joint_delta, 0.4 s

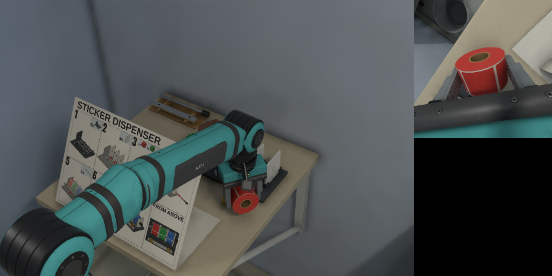R joints 16 -10 118 0 73 -55, 519 -128 887, 0 0 -100, -64 77 0, 69. Base. Camera -402 -466 1946, 69 32 -65, 38 -92 -5

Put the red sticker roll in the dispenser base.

R427565371500563382490 B500500500
